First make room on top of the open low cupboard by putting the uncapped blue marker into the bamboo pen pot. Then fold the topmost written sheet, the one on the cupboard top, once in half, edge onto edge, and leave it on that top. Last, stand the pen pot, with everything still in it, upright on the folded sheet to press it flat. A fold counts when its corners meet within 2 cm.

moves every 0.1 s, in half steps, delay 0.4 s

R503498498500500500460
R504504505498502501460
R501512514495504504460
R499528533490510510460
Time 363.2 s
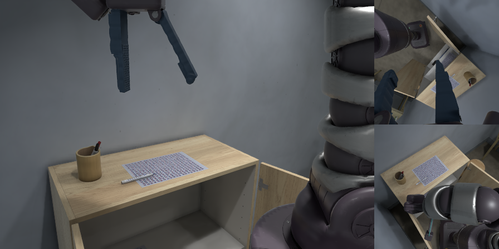C516 R469520379501600500401501512116e523431361

R497548554485516516460
R496560570480520520467
R494564574478520521500
R491566576479520523500
R494566574479522523500
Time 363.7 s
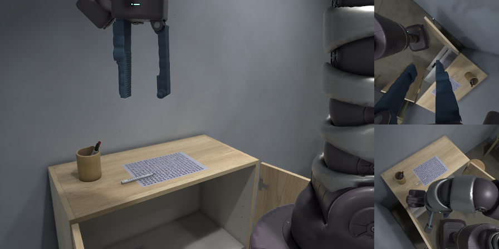C516 R468527386494600492402495520048e526435372

R494566576479522523500
R494564574481522521500
R493566575481522521500
R492564578481524521500
R493566579480524520500
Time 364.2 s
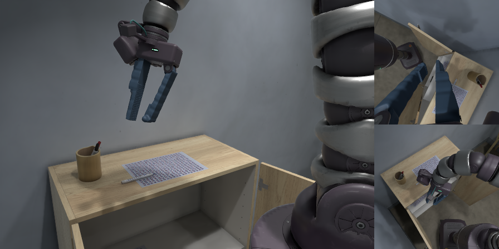C516 R466546407472592474410484540029e536453399

R492566578481522521500
R492566578483522520500e498576561
R492558570483522517500e489570553
R495560568482522516500e485582548
R494552566485520516500e485582543
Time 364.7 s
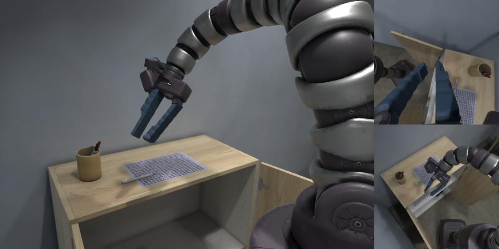C516 R464564428449577463424479561029e541479418

R496550560485518516500e491578546
R496546560487518517500e494578549
R495544558486516515500e497578550
R494544559485518516500e503584552
R494552564483520517500e513594552
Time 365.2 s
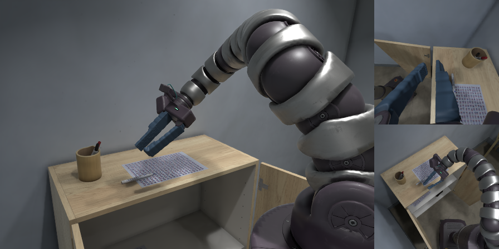C516 R462580446431561461439481577029e537500432

R494554564483520517500e519600553
R496562560481520519500e525612551
R497564554481522519500
R497556544485520516500
R497538527489514513500e525572517
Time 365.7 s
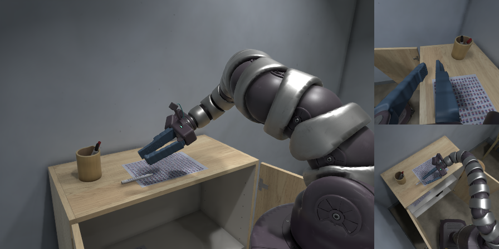C516 R460595464418544464455486588029e538525447

R499518513494510509500
hold
R499496498
hold
hold
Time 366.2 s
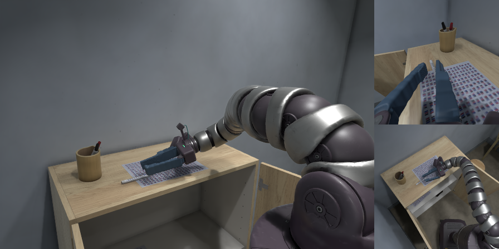C516 R459608474408528471468494594029e544549453

hold
R503496498
R502494496
R504494495
hold
R503496498
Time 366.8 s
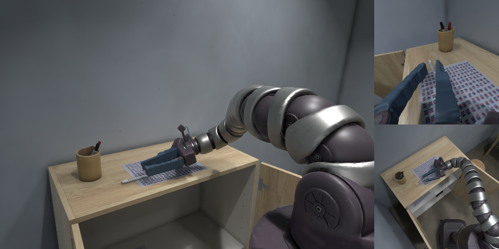C516 R459608474408528471468493595029e544549453

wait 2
R502498499
hold
R500500500
R498502501
R500506503502498499500
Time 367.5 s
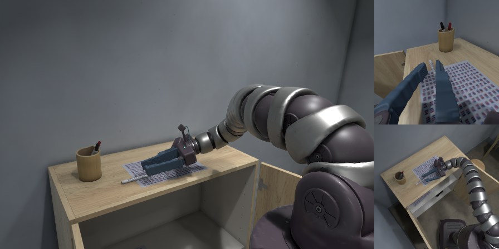C516 R459608474408528471468493595029e544548453

R500504503
R500504503e506514508
R498504501e510510510
R501506502
R502508496
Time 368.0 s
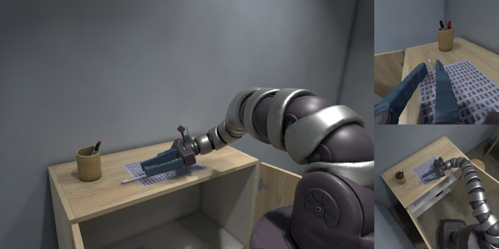C516 R459609475409529470467493594029e543551453

R501508494
R502506496
R503508498
R503506498
R502506499e510512507
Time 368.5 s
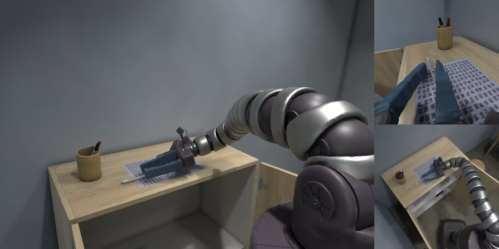C516 R458612475409529471467493594029e544554455

R502506499
R503496498e495504496
hold
R499496496
hold
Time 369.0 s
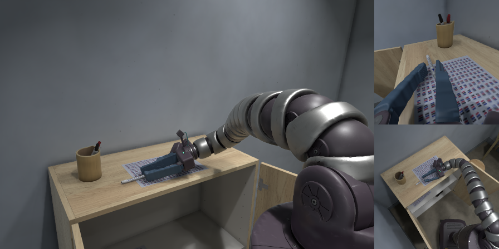C516 R458614475409528470467493594029e546556455

R503496498
hold
R502496499500500500471
R502498499
hold
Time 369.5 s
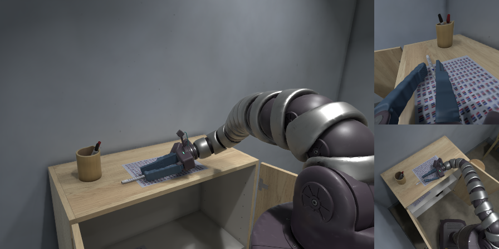C516 R458614475409529471468493594029e544556454

hold
R500488497503498500500e506492505
R500472497509494499500e507466510
R502456496515490494500
R498448494523486491500
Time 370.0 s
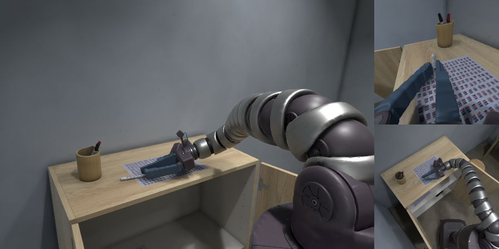C516 R458614475409529471468493594011e544556454

R491446494529482489500
R489448495529480489500
R489448495529480489500
R488450494529480489500
R487450492529482489500
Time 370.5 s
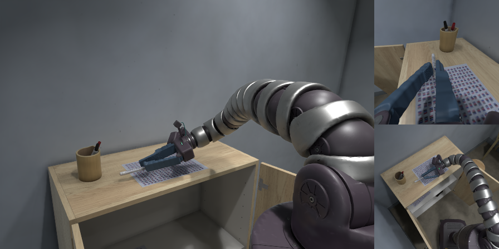C516 R457603475415541467455478587011e542539456

R488450494529482489500
R490452493529482489500
R486450495529482489500
R488450494529482489500
R486448495531482488500
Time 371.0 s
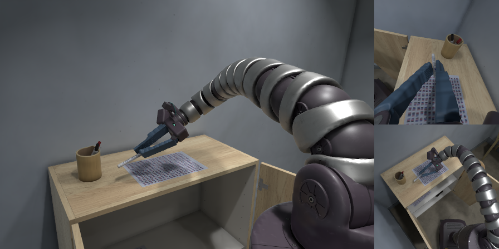C516 R453590474427559466438463569011e534518454

R489446495531482488500
R488450494529480489500
R488452494527480490500
R486454495527482490500
R484456495530482490500
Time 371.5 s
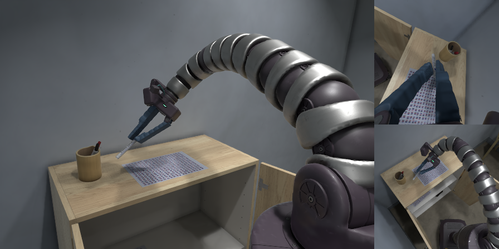C516 R449579473439575473424455547011e525499447

R479458495530482490500
R475462493529482489500
R474468494529482489500
R471474494530482490500
R470476492530482490500e454472454
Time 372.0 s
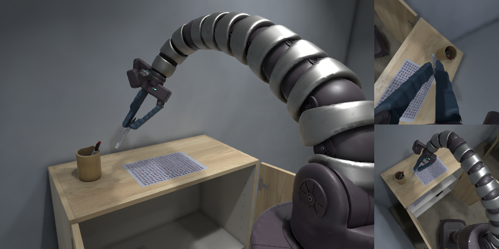C516 R445568473451586485413454520011e516485437

R467480492532482489500e452478451
R463482490532482489500
R461486491532482489500
R459492491530482490500
R455496489532482489500
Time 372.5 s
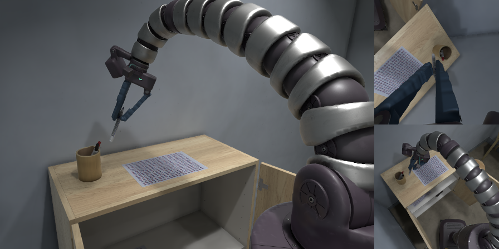C516 R435562471463593504407464490011e504478425

R455500489530482490500
R455500489530482490500
R456500490530482490500
R455500489530482490500
R455500489529482489500
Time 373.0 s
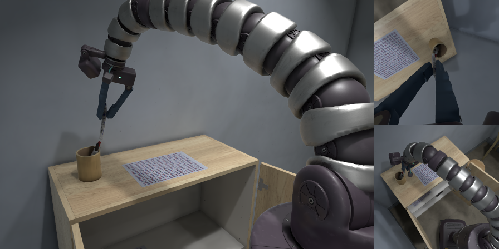C516 R423561470471592525408481465011e491479413

R463496490524486492500
R474494492518490497500
R488494494510494497500
hold
hold
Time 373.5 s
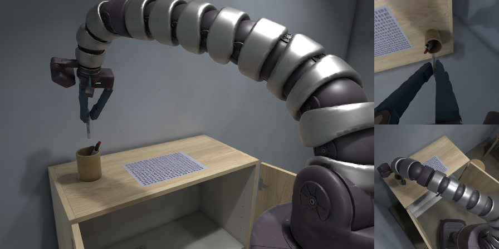C516 R411562468475587542414499449011e481485403

hold
hold
hold
R503512500496506498500
R502532506492512496500
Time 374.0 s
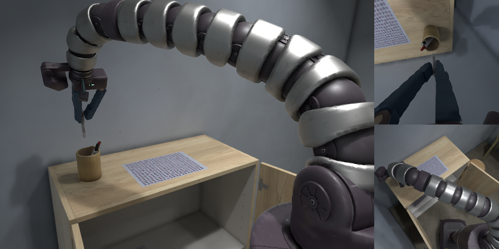C516 R409562468475586545415503447011e480486401

R503552510491514494500
R497554510492510493500
R500560507493504490500
R497558510494502492500
R498552511495500494500
R502548506495500494500
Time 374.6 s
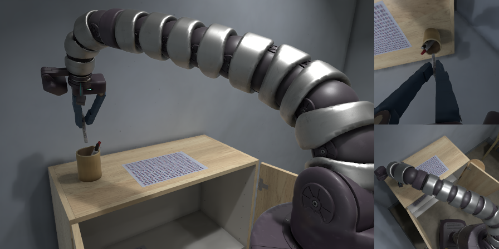C516 R409570469481589541411502454011e474497408

R504540505
R503534500500500497500
R503528500
R502524499
R502518499
